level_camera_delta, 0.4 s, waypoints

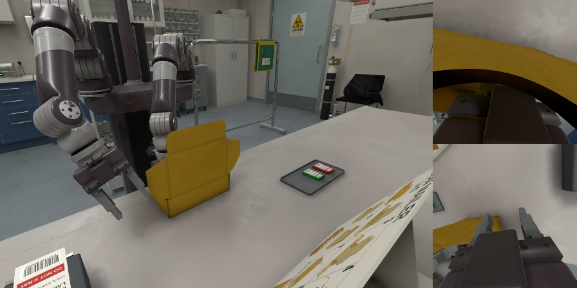R -198 307 406, 46 89 -1, -76 38 -52, 60. L -137 406 565, 6 99 -9, -79 0 -61, 39. Base. Camera 428, -1 39 92, 100 3 0

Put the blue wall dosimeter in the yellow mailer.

R500500501500499500500 L500500500501500500510 B500501500
